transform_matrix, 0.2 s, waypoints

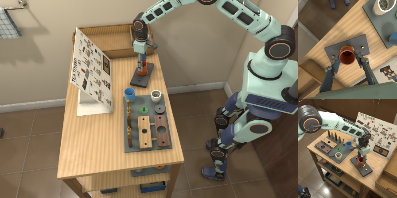R 640 -30 94, 1 0 -100, 0 100 0, 54. Base. Camera 308 851 969, 19 -58 -79, -95 -31 0
matrix: -1.000 -0.001 0.007 0.640 -0.001 1.000 -0.002 -0.030 -0.007 -0.002 -1.000 0.094; gripper: 0.054
base: 0.000 0.000 0.000

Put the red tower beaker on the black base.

matrix: -1.000 -0.001 0.006 0.640 -0.001 1.000 -0.002 -0.030 -0.006 -0.002 -1.000 0.094; gripper: 0.067
